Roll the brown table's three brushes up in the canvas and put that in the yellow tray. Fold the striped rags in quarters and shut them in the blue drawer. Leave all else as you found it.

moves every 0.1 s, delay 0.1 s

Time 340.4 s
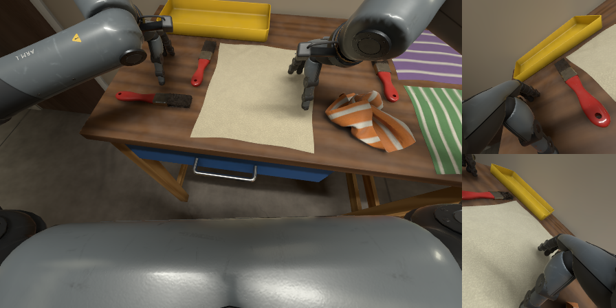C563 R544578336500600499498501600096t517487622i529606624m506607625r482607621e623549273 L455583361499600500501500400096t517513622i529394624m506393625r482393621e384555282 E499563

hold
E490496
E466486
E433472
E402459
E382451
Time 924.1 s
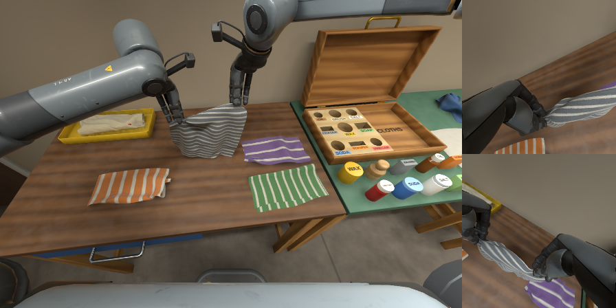C552 R505576357486594469490529595000t516545624i524556626m506548625r487547621e584506295 L462591355517596476530472409000t515466624i524450625m506450626r487452621e390554288 E500552

R502512485498500500500 L501512485498500499500
R502511486498500500500 L502512484
R502511487498500499500 L502512485498500500500
R501511488498500499500 L501512486498500499500
R501511488498500500500 L501512487498500499500
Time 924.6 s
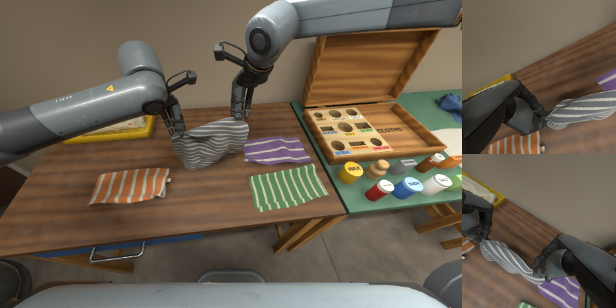C552 R506583349486593466490533594000t516545624i524556626m506548625r487547621e586507294 L462597347518595473529468410000t515466624i524450625m506450626r487452621e387556284 E500552

R501511487498500500500 L501512487498500500500
R502511487498500500500e501498498 L502512486498500500500
R502511487498500500500 L502511486498500499500
R502510487498500500500 L501512486498500499500
R502511487 L501512487498500499500
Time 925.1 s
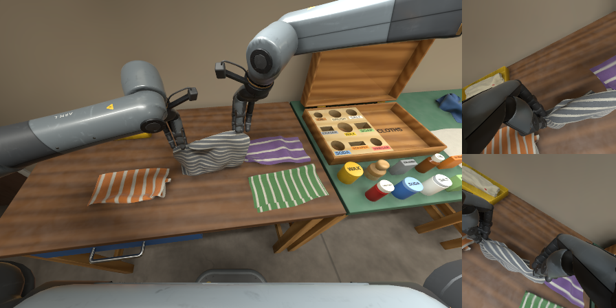C552 R506589342486592463490536593000t516545624i524556626m506548625r487547621e588507294 L463604340519593469529465411000t515466624i524450625m506450626r487452621e385558281 E500552

R502511487498500499500 L502512486498500500500
R502511487 L502512486498500500500
R501511487498500500500 L501512486498500499500
R501510487498500500500 L501512487498500499500
R502511487498500500500 L501512486498500500500
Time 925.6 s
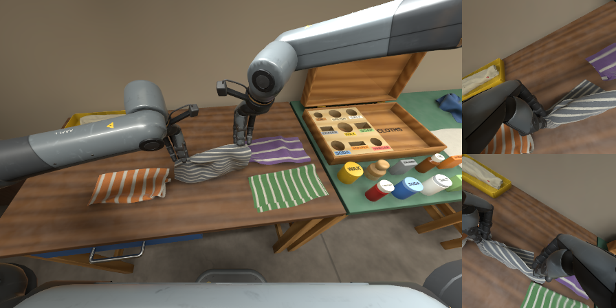C552 R507595335487591460491539592000t516545624i524556626m506548625r487547621e589508293 L464611332520592466528461412000t515466624i524450625m506450626r487452621e383560278 E500552

R502511488498500500500 L501511486498500500500
R502511488 L502511486498500499500
R502510487499500500500 L502512486498500499500
R501510486498500500500 L501512486
R501510487 L501512486498500500500
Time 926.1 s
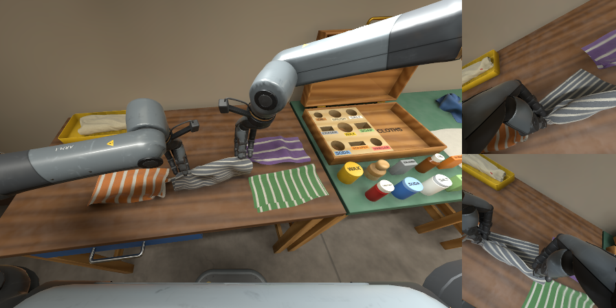C552 R508601328487589457491542590000t516545624i524556626m506548625r487547621e590509293 L465617324521590463528458414000t515466624i524450625m506450626r487452621e382562275 E500552

R502511487498500499500e498499501 L502512487e499514493
R502511487e498499501 L503512486498500499500e504542485
R501510488498500500500e499500501 L501512486498500499500e511563477
R501508489 L499510488e514556478
R501505492 L500507492499499500500e512537484
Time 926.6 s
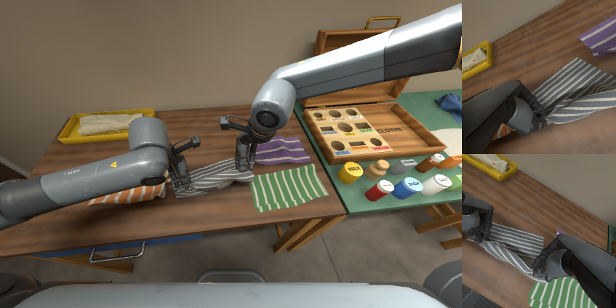C552 R509607321487588454491545589000t516545624i524556626m506548625r487547621e589509294 L466623317522589460527455415000t515465624i524450625m506450626r487452621e385583266 E500552

R501503496 L501503496e508519492
L500501499e503506497
hold
hold
hold
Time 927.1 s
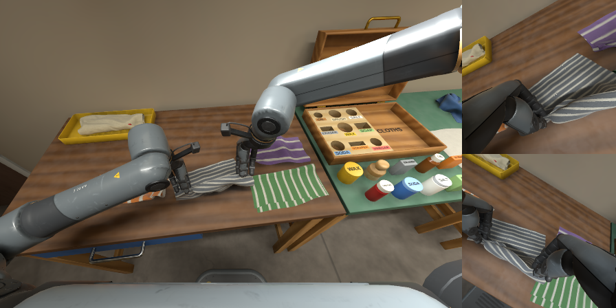C552 R509608319487588454491545589000t516545624i524556626m506548625r487547621e589509294 L466625315523589460528455415000t515465624i524450625m506450626r487452621e387588264 E500552

hold
R500500504499499500500 L499500500501500501500e502506497
R499500507499498500500 L498501501502500501500e505512494
R498501510500497500500 L498502502503500501500e507516491
R497501512500497500500 L497501502504500501500e509517490
R497501514500497500500 L496501502504500501500e508515489
